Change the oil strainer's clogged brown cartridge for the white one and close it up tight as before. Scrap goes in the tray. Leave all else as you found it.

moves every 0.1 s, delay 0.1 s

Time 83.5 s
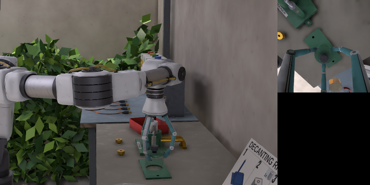C510 R514614599500600500548500412059t500465699i531518699m468518699e469542522

R498445505
R498434511
R498430517499501500500
R498432527
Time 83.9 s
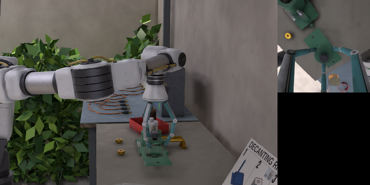C510 R514600600500600500548500412059t500465699i531518699m468518699e469536524

R497436536
R497446547e513473541
R497456557e514473547
R497469565500501499500
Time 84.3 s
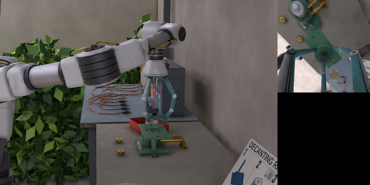C510 R514583607500600499548500412059t500465699i531518699m468518699e473527533

R497480570
R497489573
R497495574
R497501574
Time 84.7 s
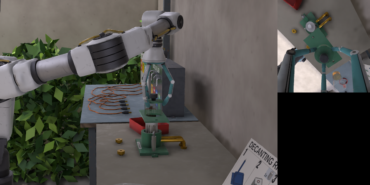C510 R513573629500600499547499412059t500465699i531518699m468518699e477521551

R496507571
R496518562
R497528549
R498533531
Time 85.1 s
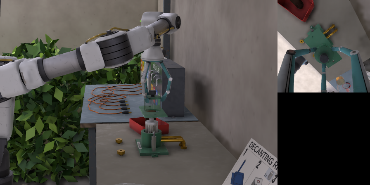C510 R513575651500600499547499412059t500465699i531518699m468518699e480520571

R499533516
R499528507
R498524502
R498516501
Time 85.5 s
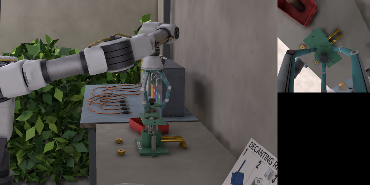C510 R513585658500600499547499412059t500465699i531518699m468518699e482525576

hold
R498502500500501500500
hold
hold
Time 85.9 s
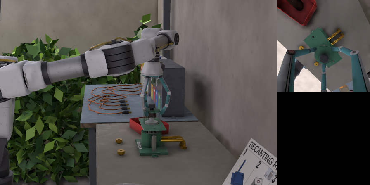C510 R513590658500600499547499412059t500465699i531518699m468518699e482528576

R499498501
hold
R499499501
R498499501
R498501501
R498503501
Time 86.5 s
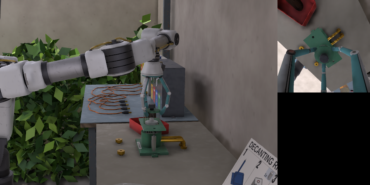C510 R513590658500600499546499411059t500465699i531518699m468518699e482528576

R498504501
R499505501
R499506501
R498506501
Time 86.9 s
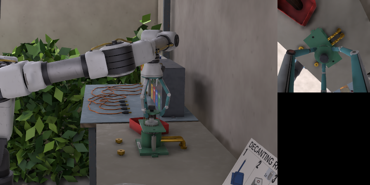C510 R513592658500600499546499411059t500465699i531518699m468518699e482529576

R498507501
R498507501
R498507500
R499506500
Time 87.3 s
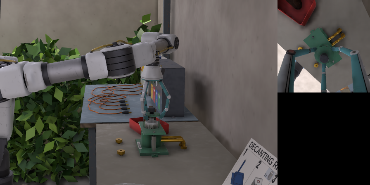C510 R513594659500600499546499411059t500465699i531518699m468518699e483530575

R499506500
R499506501
hold
hold
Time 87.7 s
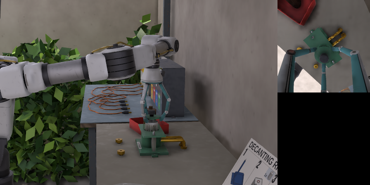C510 R513597658500600499546499411059t500466698i531519699m468519699e483531575

hold
R499498501
hold
hold
hold
